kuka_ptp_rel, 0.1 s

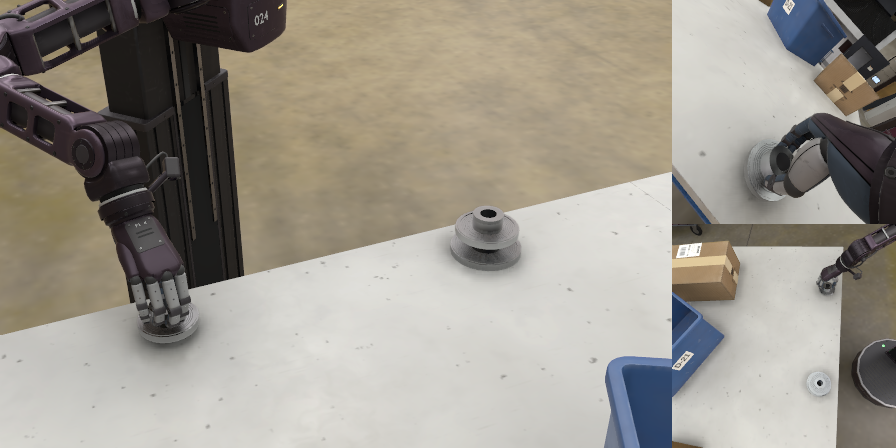R joints 109 122 -118 110 -119 48 -153, 282 -543 35, 0 0 -100, 88 -48 0, 34, tips 13 14 104, 17 59 106, 3 62 105, -10 54 102, -23 56 92. Torso joints 700. Camera 843 -1206 685, -38 75 -54, 90 44 -1

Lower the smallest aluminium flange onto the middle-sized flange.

PTP_REL {A1 0.57, A2 -0.52, A3 2.33, A4 1.68, A5 0.58, A6 3.28, A7 0.67}
GRIP(19.3)
